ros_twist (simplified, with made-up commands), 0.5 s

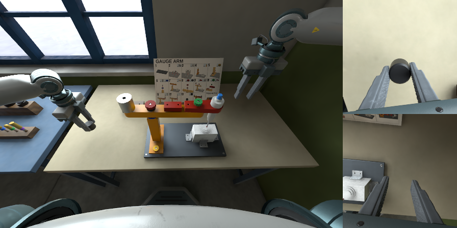R 531 -328 219, 0 0 -100, -3 -100 0, 46. L 463 421 79, 0 0 -100, 100 1 0, 41. Base. Head 0 50. Camera 131 1 566, 64 0 -77, 0 -100 0

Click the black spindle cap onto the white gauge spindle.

right_twist: {linear: {x: 0.000, y: -0.001, z: 0.000}, angular: {x: 0.00, y: 0.00, z: 0.00}}
right_gripper: {position: 0.046}
left_twist: {linear: {x: 0.106, y: -0.222, z: 0.112}, angular: {x: 0.00, y: 0.00, z: 0.00}}
left_gripper: {position: 0.031}
cmd_vel: {linear: {x: 0.000, y: 0.000}, angular: {z: 0.000}}
head: {pan: 0.00, tilt: 0.00}
